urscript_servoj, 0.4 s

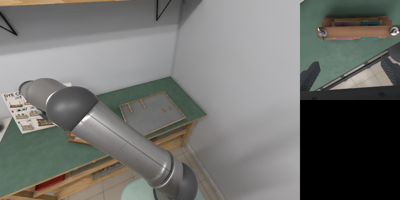R joints -49 41 -15 73 10 67 63, 512 406 1023, 1 0 -100, -48 -88 -1, 110. Torso joints 537. Base. Camera 7 119 1550, 64 -28 -72, -39 -92 0
servoj([-0.8628, 0.7177, -0.2576, 1.2667, 0.1818, 1.1730, 1.0978])
rq_move(0)
set_torso([0.537])
set_base([0.000, 0.000, 0.0000])

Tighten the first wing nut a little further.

servoj([-0.8495, 0.4746, -0.1647, 1.5626, 0.0896, 1.1092, 0.6944])
